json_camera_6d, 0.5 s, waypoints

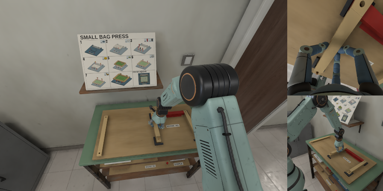R 93 214 803, -8 68 73, 99 -4 14, 20, tips 0 -27 147, 7 11 141, -8 11 141. Base. Camera 741, 0 -75 -66
{"arm": {"position": [0.093, 0.214, 0.803], "rotation": [-0.127, -0.734, 0.667, 0.989, -0.040, 0.145], "gripper": 0.020, "thumb": [0.000, -0.027, 0.147], "index": [0.007, 0.011, 0.141], "middle": [-0.008, 0.011, 0.141]}, "base": [0.000, 0.000, 0.000]}

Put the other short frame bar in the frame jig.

{"arm": {"position": [0.095, 0.219, 0.808], "rotation": [-0.122, -0.724, 0.679, 0.989, -0.030, 0.147], "gripper": 0.005, "thumb": [0.000, -0.003, 0.136], "index": [0.002, -0.006, 0.134], "middle": [-0.004, -0.006, 0.135]}, "base": [0.000, 0.000, 0.000]}
